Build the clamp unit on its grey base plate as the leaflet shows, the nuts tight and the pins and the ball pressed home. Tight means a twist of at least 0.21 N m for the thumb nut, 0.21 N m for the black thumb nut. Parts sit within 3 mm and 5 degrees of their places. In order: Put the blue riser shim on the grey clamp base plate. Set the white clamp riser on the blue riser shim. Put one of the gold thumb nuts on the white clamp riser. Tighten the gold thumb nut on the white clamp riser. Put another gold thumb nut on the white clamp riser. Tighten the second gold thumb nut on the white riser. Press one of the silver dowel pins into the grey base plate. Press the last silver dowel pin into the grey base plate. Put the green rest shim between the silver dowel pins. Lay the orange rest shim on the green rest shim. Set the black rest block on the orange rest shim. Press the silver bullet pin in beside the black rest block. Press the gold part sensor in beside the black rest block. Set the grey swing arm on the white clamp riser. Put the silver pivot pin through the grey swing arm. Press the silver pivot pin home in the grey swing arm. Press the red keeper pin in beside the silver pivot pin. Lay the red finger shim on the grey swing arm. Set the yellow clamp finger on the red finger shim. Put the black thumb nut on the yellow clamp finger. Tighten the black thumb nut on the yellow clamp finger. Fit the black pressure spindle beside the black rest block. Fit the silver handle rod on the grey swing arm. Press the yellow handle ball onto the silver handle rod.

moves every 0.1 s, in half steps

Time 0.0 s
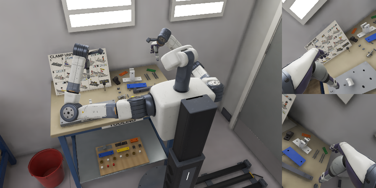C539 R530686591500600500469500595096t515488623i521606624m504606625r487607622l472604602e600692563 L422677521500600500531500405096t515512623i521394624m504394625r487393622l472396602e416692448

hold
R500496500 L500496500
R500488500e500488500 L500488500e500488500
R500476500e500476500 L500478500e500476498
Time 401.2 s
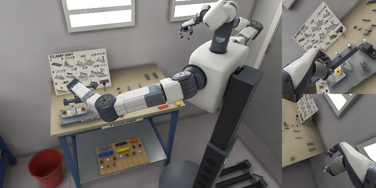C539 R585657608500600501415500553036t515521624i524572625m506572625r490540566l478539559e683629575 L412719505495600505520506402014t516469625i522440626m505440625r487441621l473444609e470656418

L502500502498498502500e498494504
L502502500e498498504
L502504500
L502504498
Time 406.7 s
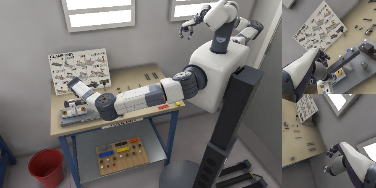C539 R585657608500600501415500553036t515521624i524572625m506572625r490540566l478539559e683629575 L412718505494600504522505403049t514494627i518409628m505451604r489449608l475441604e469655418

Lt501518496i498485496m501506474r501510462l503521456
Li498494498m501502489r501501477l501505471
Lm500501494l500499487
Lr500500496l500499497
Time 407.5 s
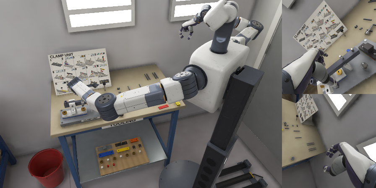C539 R585657608500600501415500553036t515521624i524572625m506572625r490540566l478539559e683629575 L412717505494600504522505403065t515507624i515399625m506456574r490460567l478461560e469655418

L511460509500498500500i500514496
L530448523500496498500t500492493i500511492
L554458542500492496500t500489486i500513484
L572480558501488494500t500491486i501511486e495482506
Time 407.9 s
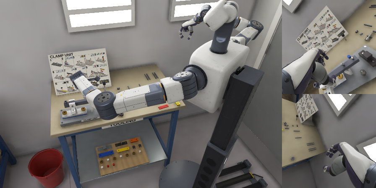C539 R585657608500600501415500553036t515521624i524572625m506572625r490540566l478539559e683629575 L416709508495600504524505403041t516492619i515415619m506456574r490460567l478461560e469651416

L583508566501486494500t501490489i502510491e496492516
L583522568501484494500t501490495i501510497e497502526
L583534566501484494500t501490499i501511500
L583538566501486494500t501491500i501505500
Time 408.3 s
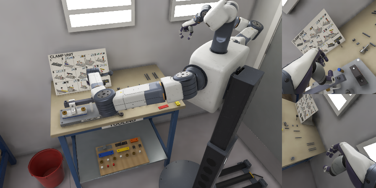C539 R585657608500600501415500553036t515521624i524572625m506572625r490540566l478539559e683629575 L434712523499600504535504406018t517477606i517431608m506456574r490460567l478461560e468651421

L579542563501486494500t500497500i500500499
L579546563501486494500t500500498i501505497m500500498r500500498l500500498
L576548561499486494500t500501500i500502500m500501500r500500499l500500499
L574550559499486494500t501499500i500502501e512530558
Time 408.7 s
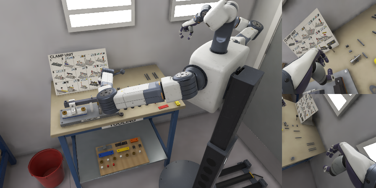C539 R585657608500600501415500553036t515521624i524572625m506572625r490540566l478539559e683629575 L451721536503600504544502410012t517473606i518435606m506456573r490460565l478461559e469657431

L568554554500488496500t501494499i501505499m500500499r500500499l501500500
L565562552500488496500t501486494i502513494m500500497r500500497l501500497
L555568544500490496500t500497499i500503499m500499500r500499500l501500500
L542568535500492496500t500504502i499494503m500500502r500500502l500500501
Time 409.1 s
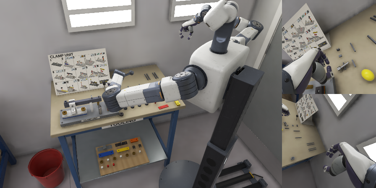C539 R585657608500600501415500553036t515521624i524572625m506572625r490540566l478539559e683629575 L464733546506600504551500414000t518464603i519443604m506457572r490460564l479461558e473665442

L530566523r500500502
L517556512500498500500m500500501r500500501
L506542503500498500500
L502528500
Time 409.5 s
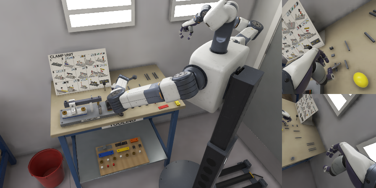C539 R585657608500600501415500553036t515521624i524572625m506572625r490540566l478539559e683629575 L468744550507600504553500415010t518470606i518435608m506457574r490460566l479461559e478672447

L498514500
hold
hold
hold
hold
